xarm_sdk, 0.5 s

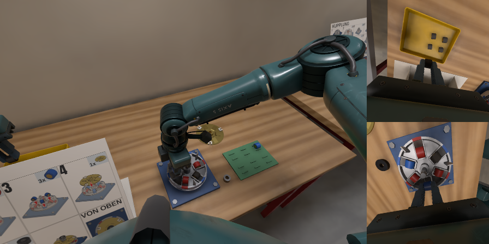R 387 -26 85, 0 1 -100, -97 -26 0, 17. L 444 437 159, 1 0 -100, 32 -95 0, 17. Base. Head -8 45. Camera 109 -11 566, 70 -10 -71, -14 -99 0
right.set_servo_cartesian([387.4, -25.6, 84.7, -179.9, 0.4, -75.0])
right.set_gripper_position(129)
left.set_servo_cartesian([443.6, 436.9, 158.8, 179.7, -0.7, 18.6])
left.set_gripper_position(129)
base.move(0.0, 0.0, 0.0)
head.move(-7.8, 45.2)

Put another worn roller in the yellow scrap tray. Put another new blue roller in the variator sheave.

right.set_servo_cartesian([387.5, -25.9, 85.1, -180.0, 0.3, -74.9])
right.set_gripper_position(0)
left.set_servo_cartesian([433.1, 479.7, 78.3, 180.0, -0.7, 25.6])
left.set_gripper_position(0)
base.move(0.0, -0.2, 0.0)
